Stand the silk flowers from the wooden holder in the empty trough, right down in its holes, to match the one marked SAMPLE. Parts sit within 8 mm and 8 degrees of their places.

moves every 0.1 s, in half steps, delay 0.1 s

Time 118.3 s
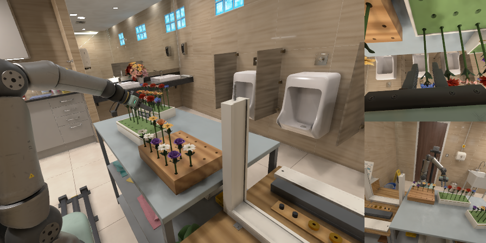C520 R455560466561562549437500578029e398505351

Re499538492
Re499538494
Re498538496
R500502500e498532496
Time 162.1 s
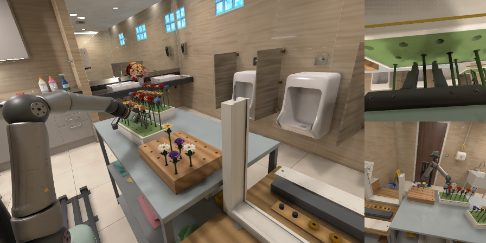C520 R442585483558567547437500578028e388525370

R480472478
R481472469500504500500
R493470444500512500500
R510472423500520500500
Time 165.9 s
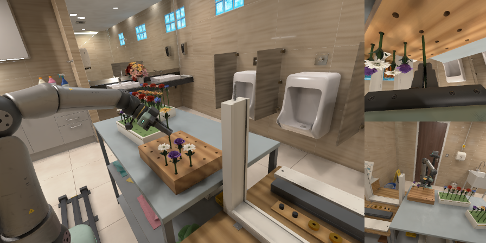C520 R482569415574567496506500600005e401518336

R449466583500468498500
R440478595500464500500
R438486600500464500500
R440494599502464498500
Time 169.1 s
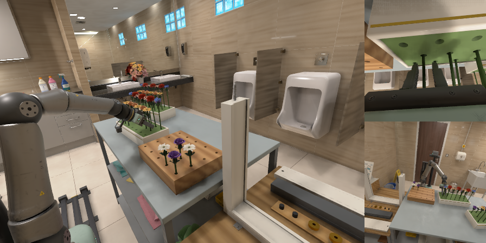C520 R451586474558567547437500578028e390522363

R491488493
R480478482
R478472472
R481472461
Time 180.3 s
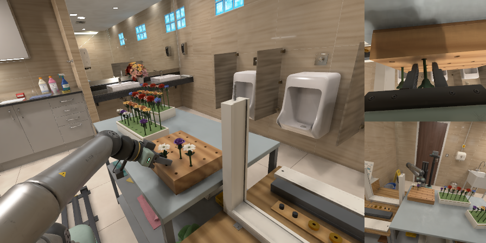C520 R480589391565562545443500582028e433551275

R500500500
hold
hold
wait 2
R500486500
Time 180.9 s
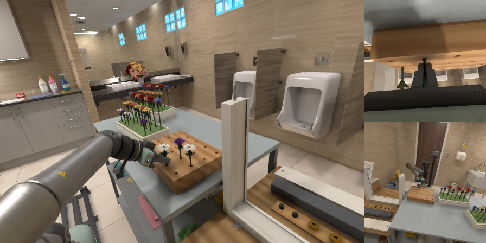C520 R480589391565562545443500582005e433551275

R500470500
R500458500e500498502
R500452500e502498502
R500448500e500496504
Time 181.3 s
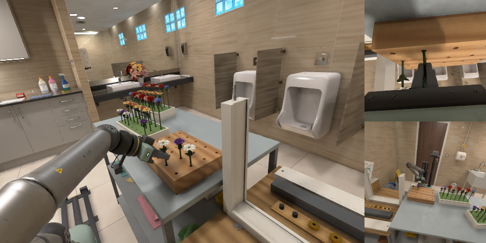C520 R480582391564562545443500582005e433551275

R498448502e499492508
R489456515e498484518
R476464530e497472530
R460472554e496458549
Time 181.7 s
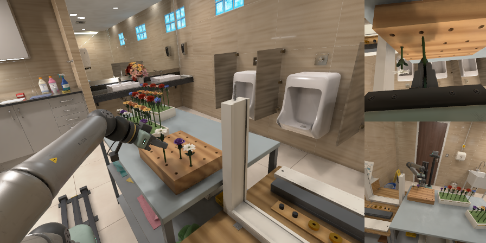C520 R478572393564562545443500582005e432547279

R448478571e491446565
R441486579e486444573
R439486579e483446578
R437490580e477450578
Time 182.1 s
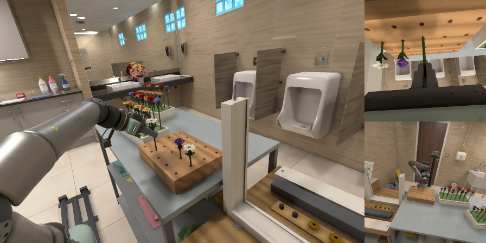C520 R467567409565562544443500582005e429535295

R439490581500498502500e471454581
R441492581e467458581
R441492583500498500500e461462582
R441492585500496500500e453466582
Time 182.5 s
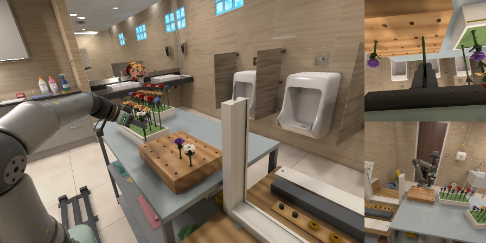C520 R453565427564563545443500582005e422525313

R443494585500496502500e447470581
R447494587500494502500e443476581
R451496590500492500500e433480582
R462502592500492500500e421486583
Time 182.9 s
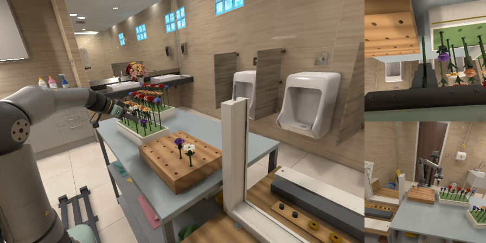C520 R441564447562563546440500580005e408519332

R472510595
R491522587502496498500
R506532576
R512534547504498498500
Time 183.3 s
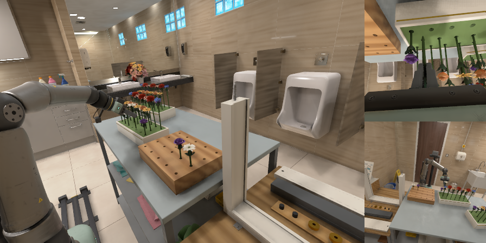C520 R437567467561563548437500578005e390520351

R508530521
R506516505
R502506502
hold
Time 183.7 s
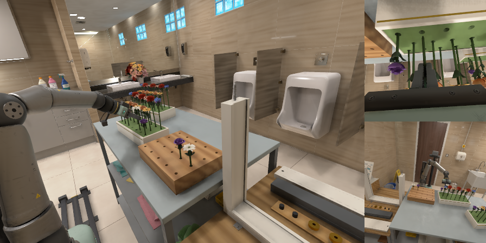C520 R438572472561562550437500578005e387520354

hold
R502512498
R502524498
R500536500
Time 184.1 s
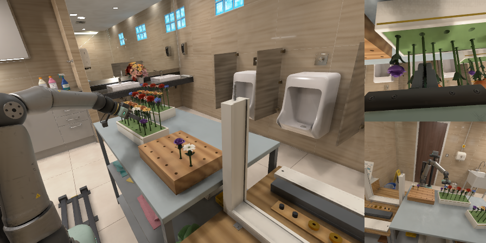C520 R438575471561562550437500578005e387521355

R500542500
R500544500e481506514
R500540500
R498532500
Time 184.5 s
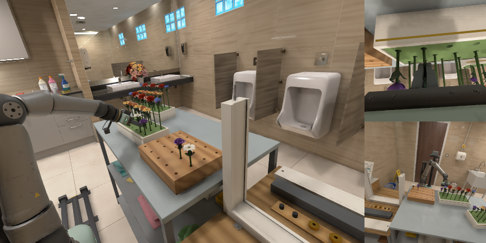C520 R438584471561562550437500578005e384522357

R500520500
R500510500
hold
hold
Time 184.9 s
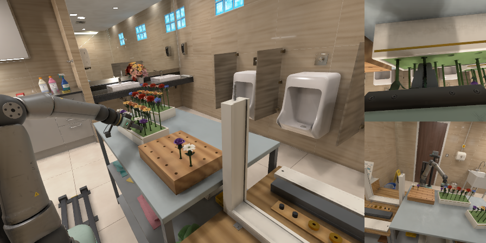C520 R438587471561562550437500578005e383522358

R498500500498500500523
hold
hold
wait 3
R491490493
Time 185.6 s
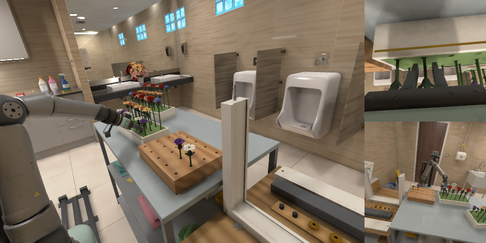C520 R438587471561562549437500578028e383522359

R480478482
R478474472
R481476461
R495482442498502502500
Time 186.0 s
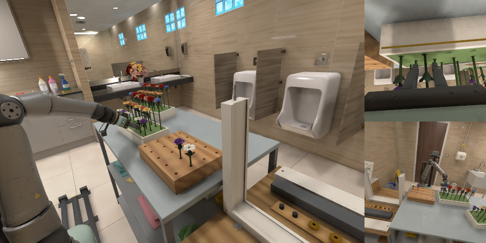C520 R434583467561562549437500578028e389520350

R512486425
R533490415498502502500
R551494409
R562496408500502500500e602522407
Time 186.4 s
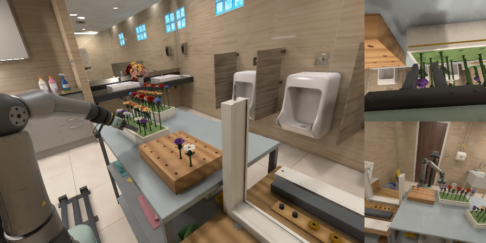C520 R438579450561563548438500578028e411520331

R565496410e591532408
R567496412500504500500e571536410
R569496412500504498500e556542409
R569498416e547546410
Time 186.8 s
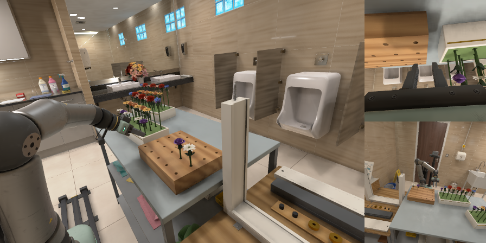C520 R452578430562563548439500579028e428528310

R569498416500502498500e537550411
R571500418502504498500e529552413
R571502420e519552418
R574506423500504500500e512552425
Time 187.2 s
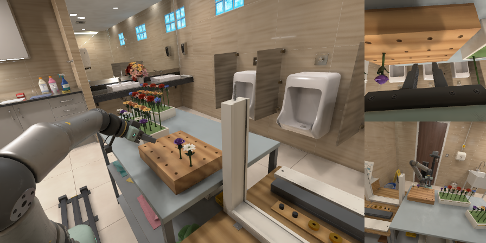C520 R468578411563562547440500580028e435540290

R574512429500504500500e509548437
R572522448500506500500e506536457
R568530468e508520481
R554532493498504500500e512506503
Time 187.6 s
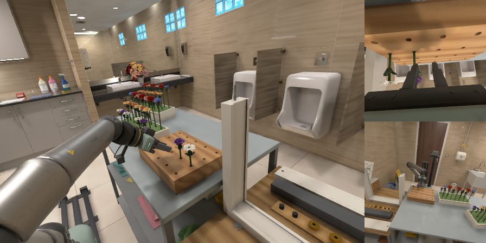C520 R484582397564562545443500582028e437548280

R539530511e516496519
R528526518
R523520514
R513512509
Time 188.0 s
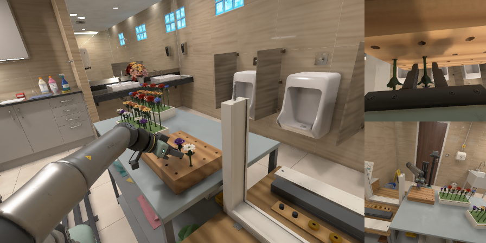C520 R492588399565562544444500583028e440547284

hold
hold
R498500500500500500472
hold
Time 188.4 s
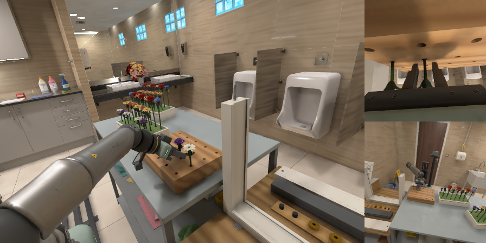C520 R493589400565562544444500583028e440547285

hold
hold
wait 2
R500484500
R500470500
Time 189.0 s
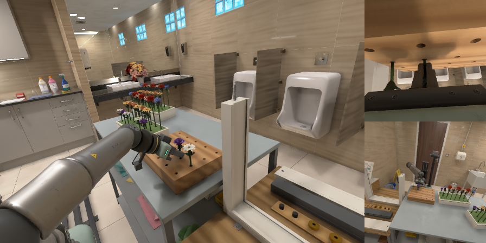C520 R493589400565562544444500583005e440547285

R500460500e500500498
R502452500
R500446500
R498446502e496496504
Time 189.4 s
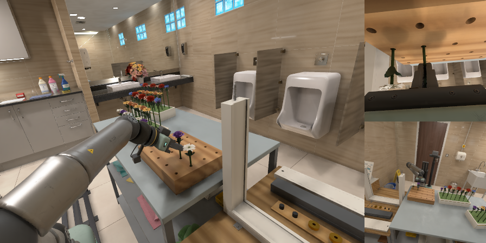C520 R493579400565562544443500582005e439546285

R485446511500500498500e497490512
R468448525e492478523
R443454543e487466537
R428462554e482460548
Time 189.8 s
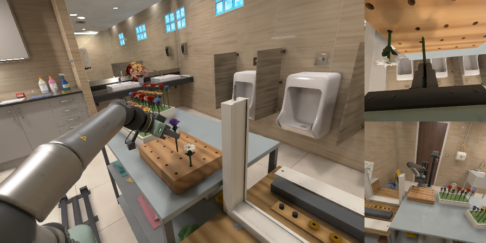C520 R488567404565562544444500583005e437542290

R421470563e479456556
R422480569e477458562
R422486573500498500500e474458566
R422490573500496500500e470460567
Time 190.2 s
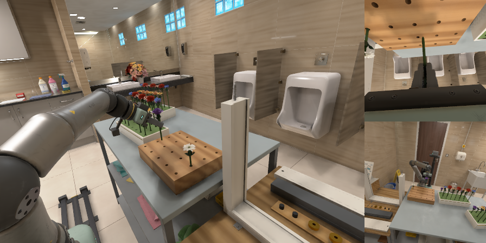C520 R471562418565562544443501582005e432532304

R422492575e464462569
R424494575e458466572
R424496575500496500500e452468570
R424496577e444470571
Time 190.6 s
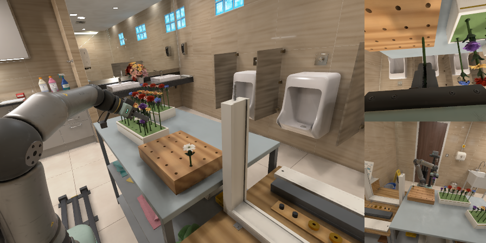C520 R454560435564562545442501581005e422524320

R426498579500496502500e434474574
R429500580e422478573
R433504582502496500500
R435508586
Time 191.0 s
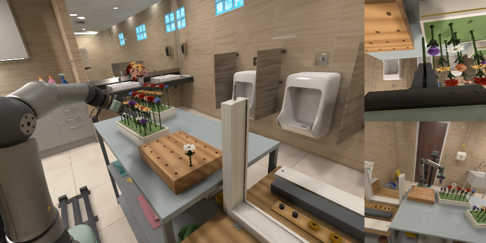C520 R437560453563562547440500580005e405519337

R449514587500496500500
R467522587
R491534583500496500500
R506544576
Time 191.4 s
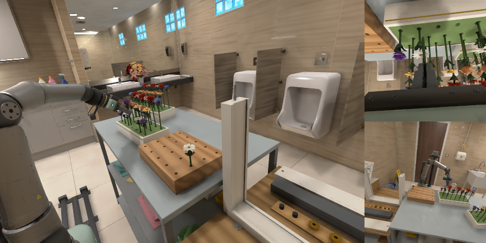C520 R428564472562562548438501579005e382521356

R510542551
R506534526
R505518508
hold
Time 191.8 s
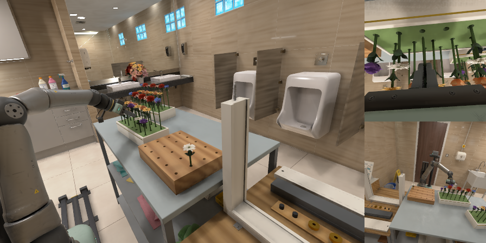C520 R429572482562562549438501578005e377525365

hold
hold
R500512498
R500526498
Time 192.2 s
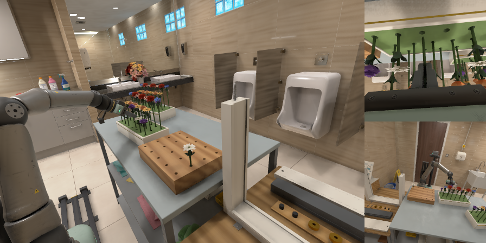C520 R430573482561562549438500578005e377525365

R500536500
R500542500
R500544500
R500542500502498502500
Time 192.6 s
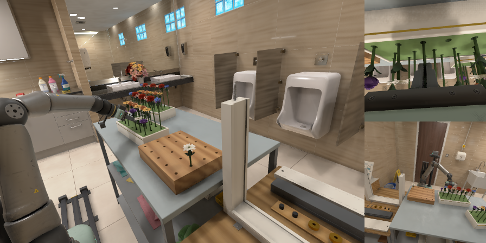C520 R430581482562562549438501578005e375526367

R500534500e487506507
R500522502500500500500
R500510502
hold
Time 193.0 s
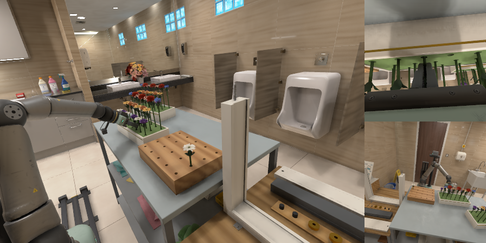C520 R430587482561562549437500578005e373527368

hold
R500500500500500500523
hold
hold
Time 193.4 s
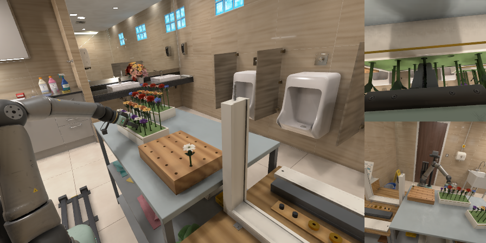C520 R430587482561562549437500578028e373527368

hold
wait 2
R491490493
R481480484
R478476474
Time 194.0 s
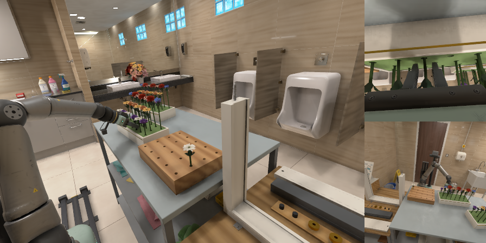C520 R428586481561562549437500578028e373526365

R483478465
R493480446
R508484429
R529490415498502502500
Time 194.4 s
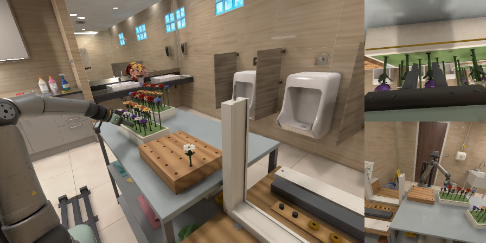C520 R425581471561562549437500578028e382521352

R547496412
R557498411
R561498413500504500500
R563496414e618528420
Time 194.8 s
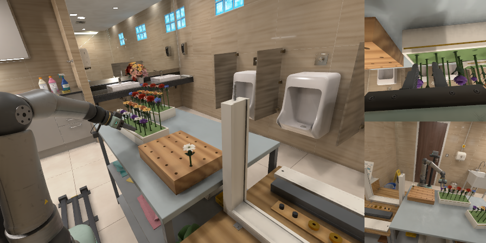C520 R435580451561563549438500578028e414520334

R563496414e601536417
R567498414500502498500e581540413
R567498414e565544412
R567498416500504500500e553548411
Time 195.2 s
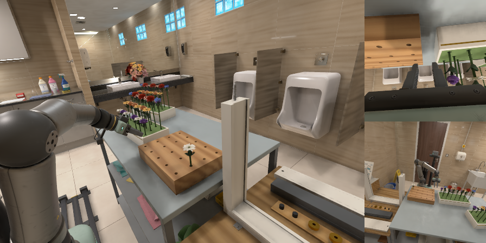C520 R449579432562562548439500579028e434530314

R565498416500504500500e543552412
R565498418e533554411
R567500418500502498500e525558412
R567500418e517560414
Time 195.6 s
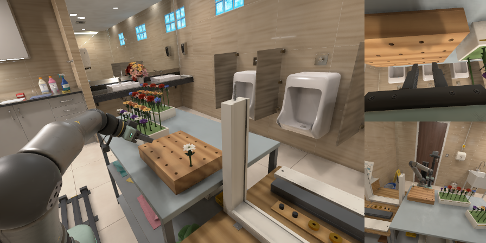C520 R464579414563562547440500580028e442542294

R567500418500502500500e509562419
R569502420500504500500e504562423
R570504422e500562430
R568506428e497558440
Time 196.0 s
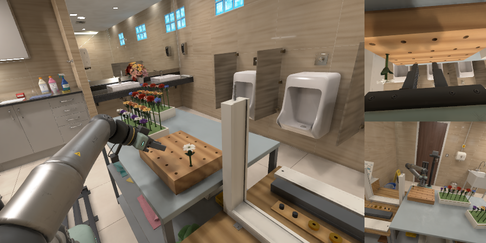C520 R479579396564562546441500581028e443556277

R569510438500504500500e498552452
R567518456e501540470
R562524475500504498500e507528485
R550528496
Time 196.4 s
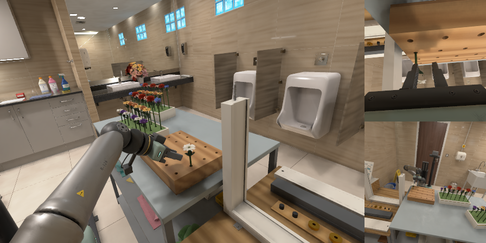C520 R494582384564562545443500582028e443566269

R537528513
R528524518
R519520514
R511512509
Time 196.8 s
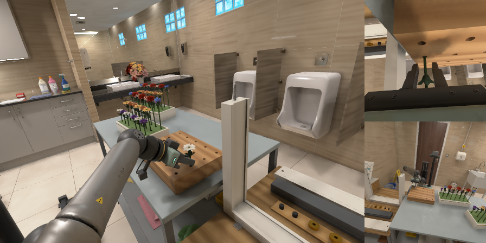C520 R502588386565561545443500582028e447566272

hold
hold
hold
R500500500500500500472
hold
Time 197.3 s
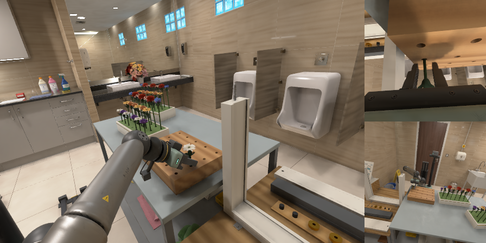C520 R503589387565561545443500582028e447566272

hold
hold
hold
hold
R500486500e504502502
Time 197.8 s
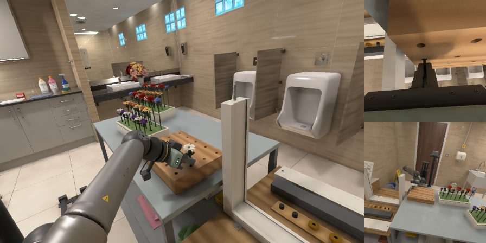C520 R503589387565561545443500582005e447566272

R500470500
R500458500
R498452500
R500448500e499486508
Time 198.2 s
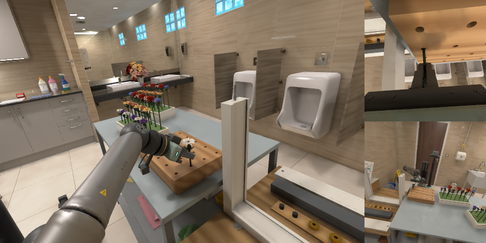C520 R502581387565561545443500582005e446563274

R498446500e501488510
R485452509e497480514
R466460521500500502500e494472521
R443464537500498502500e490462529
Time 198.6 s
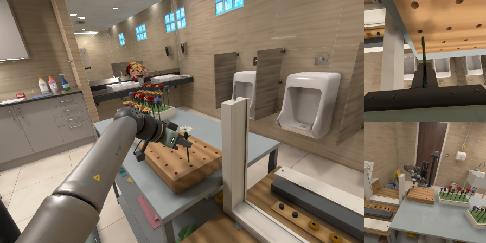C520 R499570389565562545443500582005e446559277

R424466547e489454537
R416472553498498500500e487452541
R414476555498498502500e488452547
R417480559498498502500e486452551
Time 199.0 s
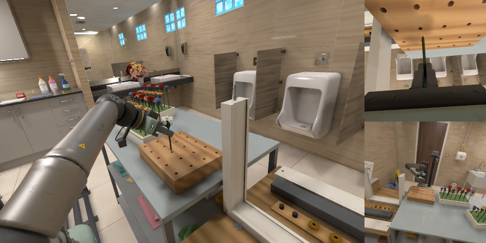C520 R481563400564562545442500582005e443549286

R421484563500496500500e483450556
R422488569e481450560
R424490571e478450566
R426492575500498500500e472452571
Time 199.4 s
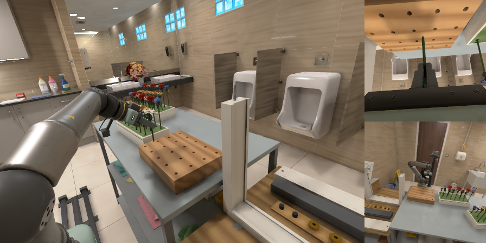C520 R464561415563563546441500581005e439537300

R430492576e466454573
R432496578502496500500e458456574
R433496580e450458574
R435498582e444462577
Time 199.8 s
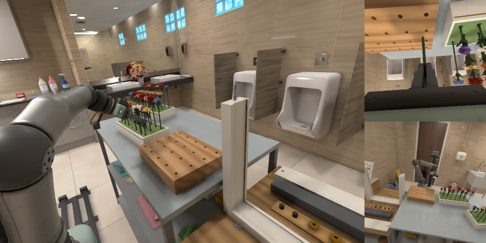C520 R448559433563562547440500580005e429527316

R435498582502498498500e434466576
R437500582e424470573
R437502584502496498500e412474574
R439502585e398480573
